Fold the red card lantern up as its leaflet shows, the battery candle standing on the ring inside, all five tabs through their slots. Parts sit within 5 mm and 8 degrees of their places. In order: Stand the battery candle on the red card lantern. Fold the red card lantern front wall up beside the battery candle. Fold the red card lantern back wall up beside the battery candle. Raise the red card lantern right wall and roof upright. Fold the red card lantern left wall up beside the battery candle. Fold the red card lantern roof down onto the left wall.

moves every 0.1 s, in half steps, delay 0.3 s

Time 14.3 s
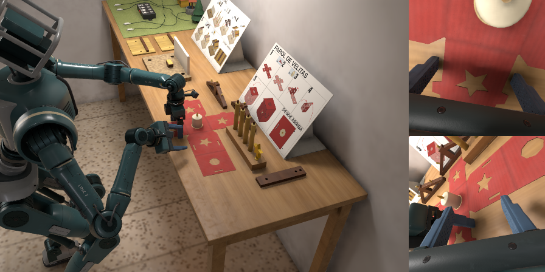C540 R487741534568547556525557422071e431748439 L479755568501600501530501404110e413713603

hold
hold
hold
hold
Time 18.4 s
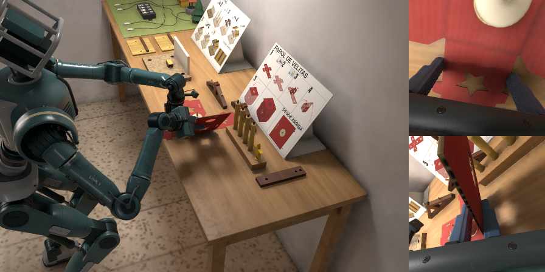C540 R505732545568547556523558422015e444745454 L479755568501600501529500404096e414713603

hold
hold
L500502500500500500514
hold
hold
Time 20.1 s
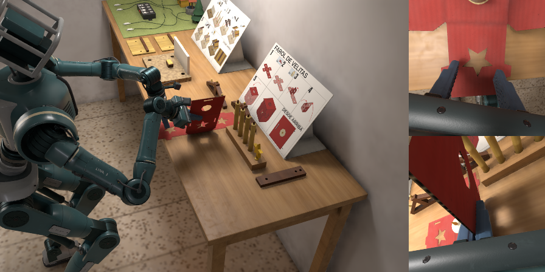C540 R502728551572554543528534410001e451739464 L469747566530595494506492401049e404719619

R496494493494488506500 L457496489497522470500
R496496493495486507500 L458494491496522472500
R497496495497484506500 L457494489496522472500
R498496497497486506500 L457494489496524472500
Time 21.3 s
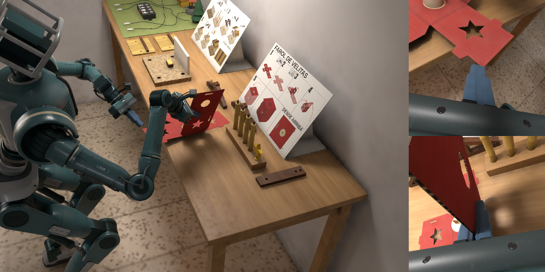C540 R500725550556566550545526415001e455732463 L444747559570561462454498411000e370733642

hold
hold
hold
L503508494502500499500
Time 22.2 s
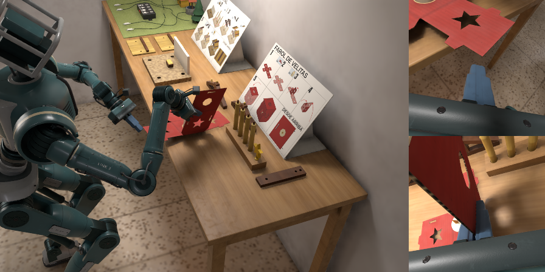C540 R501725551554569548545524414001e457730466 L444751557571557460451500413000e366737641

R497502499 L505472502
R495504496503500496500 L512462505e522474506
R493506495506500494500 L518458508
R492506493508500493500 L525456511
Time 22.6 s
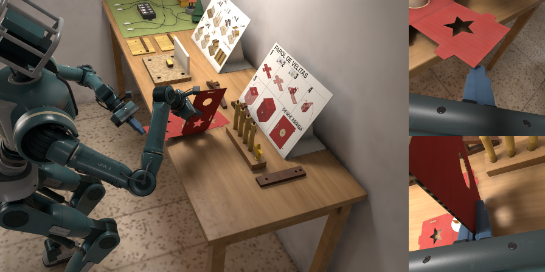C540 R501725551554569548545524414001e457730466 L447750553571557460451500413000e371738638

R491506491507500492500 L529456516
R488508491509500491500 L533458518
R488508491509500491500 L539462520
R491508491507500492500 L539468521
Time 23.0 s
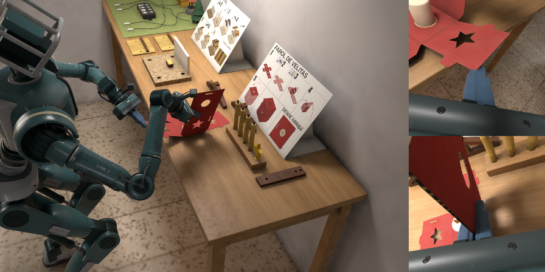C540 R500726550557565550546526415001e455732463 L451742555571557460451500413000e376733639

R493506495505500493500 L540474523
R494504497 L539480521
R497502499502498499500 L539484520
L536490519
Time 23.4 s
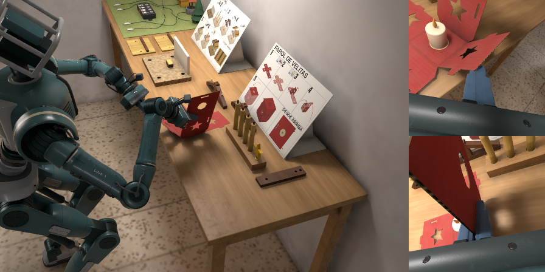C540 R498727549561558553547527416001e451736457 L458734558571557460451500413000e380727640

L532494516
R500500500500500500500 L527496515
L520498512
L515500510e504490503
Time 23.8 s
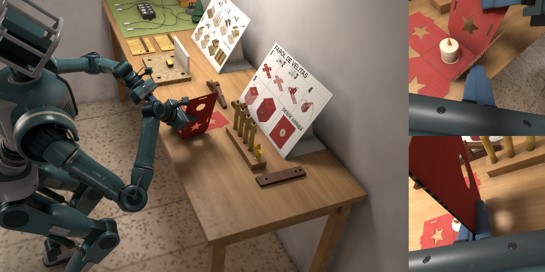C540 R497728548562556555548528417001e450737456 L467730563571557460451500413000e382724640

Re503494496 L511500508500500500500
L507500505
L504502503
L503502501
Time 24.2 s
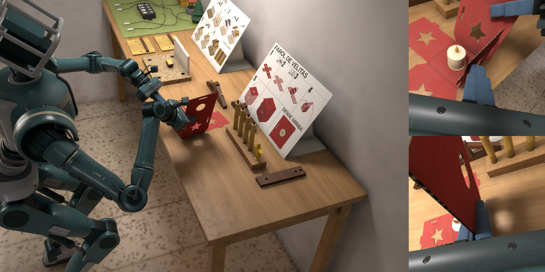C540 R497728548563556555548528417001e450737456 L472729566571557460451500413000e383722640

hold
hold
R497498504496500497500
R493498508491500496500 L499500498
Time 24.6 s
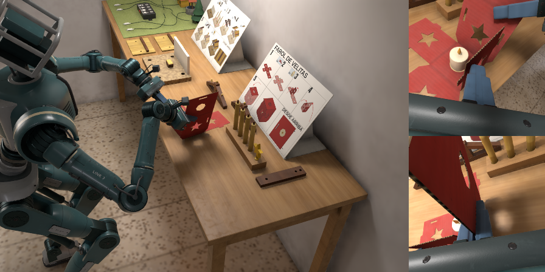C540 R497728548562556555548528417001e450737455 L473730567571557460451500413000e383722640

R492496511490500494500
R493496513489500492500
R494498510490500494500
R494498510491500496500
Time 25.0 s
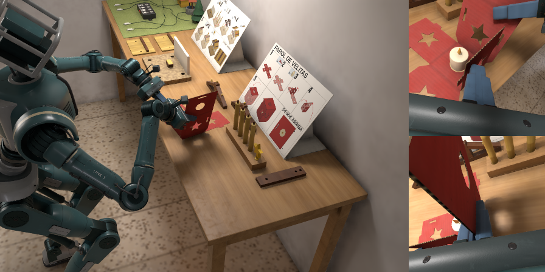C540 R496728549563556553549524416001e451736457 L473729567571557460451500413000e384722640

hold
L497500504
L484498516
L472498532
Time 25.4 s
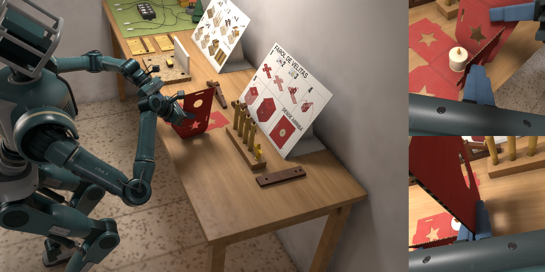C540 R495727551566557549549516414001e453735461 L473729566571557460451500413000e384722640

R497500499501500497500 L477498545
R495500498502500495500 L493500552501498502500
R492498498502500492500 L517502555502494503500
R491496496502500492500 L540504555502492503500
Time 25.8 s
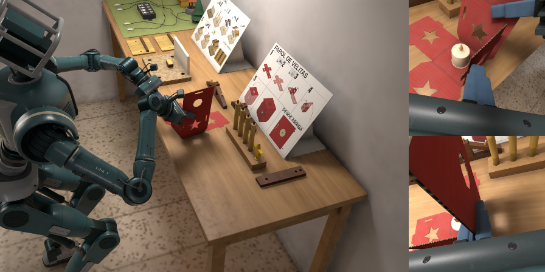C540 R495727551566557549549516414001e453735461 L471729569571557460451500413000e380722643

R488496495503500489500 L563508552500488504500
R486496496504500486500 L578512546501486506500
R488496495505500488500 L588516543504486507500
R488496495504500491500 L590516542503486505500
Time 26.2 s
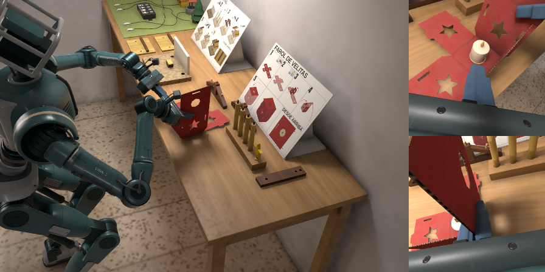C540 R493726551569553549550514415001e452736459 L473730582572559463454500411000e376720646

R491496496502500492500e501490481 L590518542503486505500
R494498497502500495500e510474476 L587520541503486505500
R499498498503500496500e508478482 L584528540502488503500
L580536536501490502500
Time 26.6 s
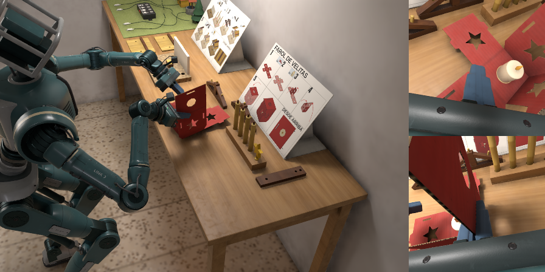C540 R491725550573545551551513415001e450738457 L491733591572563471463499407000e386718640

R500502500 L569542530503492501500
L556546522502494499500
L538550515
L524550510500496500500
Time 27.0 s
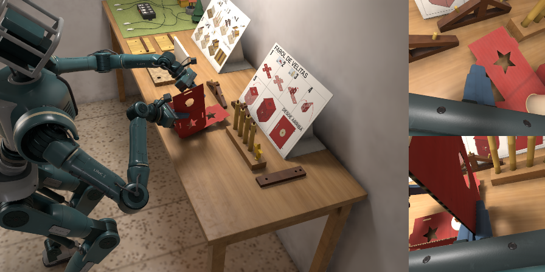C540 R490725549575542551551512415001e451734453 L509738600572566477471499404000e397717630

L511530503
L503510501
hold
hold
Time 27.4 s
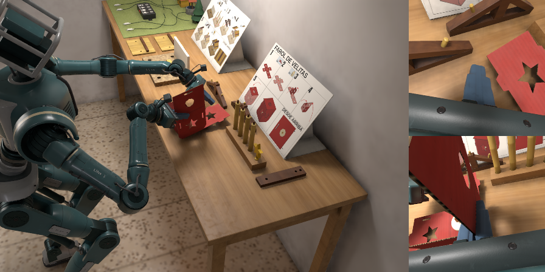C540 R490725549575542551551512415001e451734453 L518748604573566480474499403000e403718622

L504510495
L510520492
L519516485
L522504481
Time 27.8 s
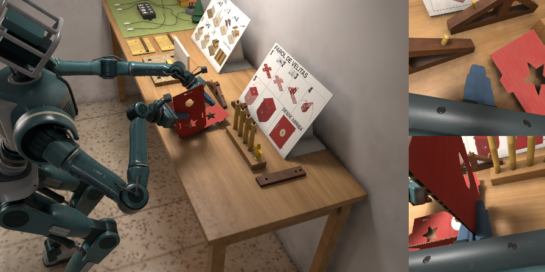C540 R490725549575542551551512415001e451734453 L518750604573566481474500403000e403718622

L515492485501500497500
L502482495501502497500
R501500502498500501500 L491466496501508497500
R504500503497500504500 L486454492499516498500
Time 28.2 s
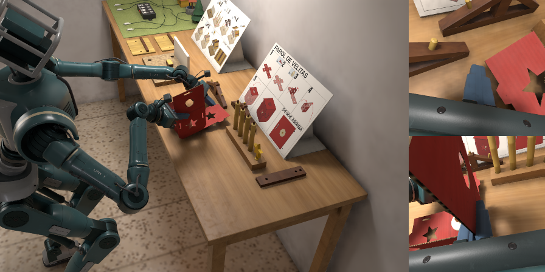C540 R490725549575542551551512415001e451734453 L522752601573566480474500403000e406718616

R508500502497500506500 L481450486498524497500
R511502503496500509500 L476450481498528497500
R513502507497500511500 L468458476498530497500
R515504506496500514500 L462464473498532497500
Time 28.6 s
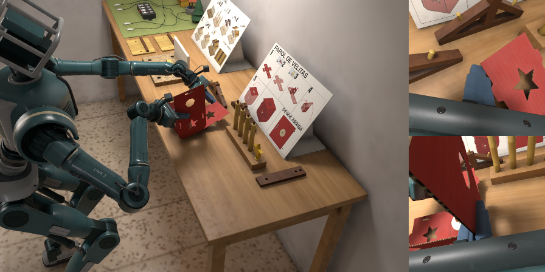C540 R490726550574544551551512415001e452734454 L520744599572564474466500406000e405716619

R512502505495498512500 L459476472498530497500
R510502506496498509500 L463482475496528497500
R509502504499500507500 L466492476497524499500
R506502503501500506500 L471496482500520500500
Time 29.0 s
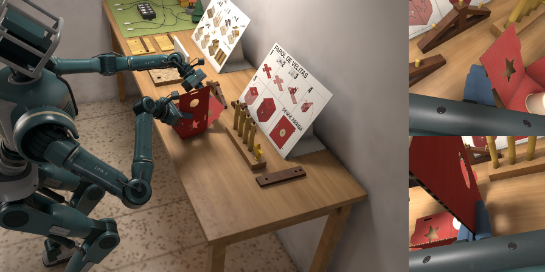C540 R493726550569553549550514414001e454732456 L513736594566562458446501416000e403716624

L484498488
R501500502500500500500 L495500496
hold
hold
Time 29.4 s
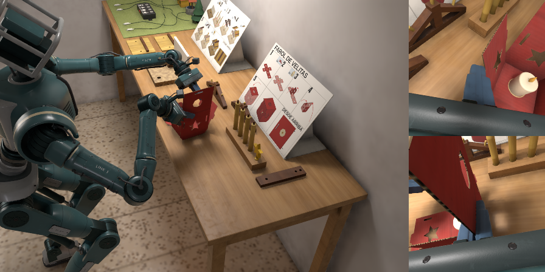C540 R495727551566557548550515414001e455731458 L506734590559561448433501425000e400717626

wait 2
R501502497503500501500 L500500496500504500500
R503502496504500503500 L498500492498508501500
R503502496505500504500 L492498490498508501500
R503502496 L487498489500510500500
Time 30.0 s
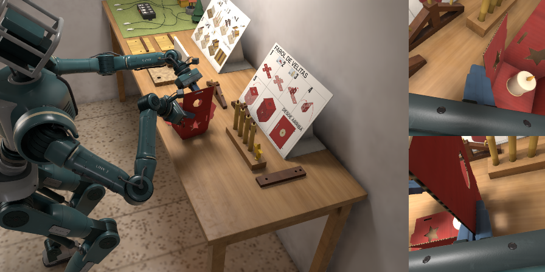C540 R495727551567557548549515414001e455731459 L506734589559561447433500426000e400717626

R501502497503500501500 L482500489500512500500
L482500487500514500500
L482500487500512500500
L482500489500508500500
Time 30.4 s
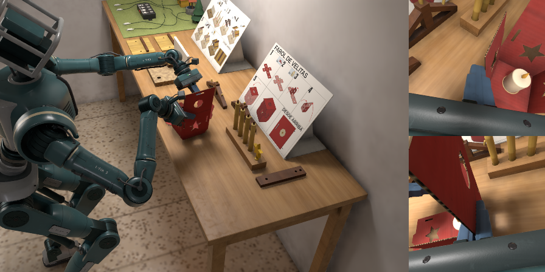C540 R495727550566557549549518415001e454731457 L505734588556561444430500429000e400717626

L486502492500506500500
L490502494
hold
hold
